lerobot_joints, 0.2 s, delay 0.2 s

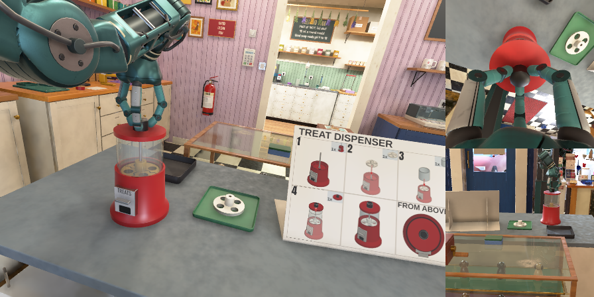R joints 1 59 55 42 -107 107, 645 65 246, 0 0 -100, -3 -100 0, 30, tips 0 -23 152, 21 12 152, -20 11 152. Torso joints 777. Base. Camera 184 -288 410, 90 28 -35, 34 -93 12
{"j1.pos": 0.5, "j2.pos": 58.5, "j3.pos": 55.4, "j4.pos": 42.2, "j5.pos": -107.2, "j6.pos": 106.7, "grip.pos": 20, "thumb_x.pos": 0.0, "thumb_y.pos": -23.0, "thumb_z.pos": 151.9, "index_x.pos": 20.8, "index_y.pos": 12.0, "index_z.pos": 151.5, "middle_x.pos": -19.8, "middle_y.pos": 11.5, "middle_z.pos": 151.6, "t1.pos": 777.4, "forward.pos": 0.0, "left.pos": 0.0, "turn_left.pos": 0.0}

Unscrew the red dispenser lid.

{"j1.pos": 0.4, "j2.pos": 63.8, "j3.pos": 43.6, "j4.pos": 42.4, "j5.pos": -112.0, "j6.pos": 91.2, "grip.pos": 24, "thumb_x.pos": 0.0, "thumb_y.pos": -26.4, "thumb_z.pos": 151.5, "index_x.pos": 23.7, "index_y.pos": 13.5, "index_z.pos": 151.2, "middle_x.pos": -22.0, "middle_y.pos": 13.1, "middle_z.pos": 151.2, "t1.pos": 777.4, "forward.pos": 0.0, "left.pos": 0.0, "turn_left.pos": 0.0}
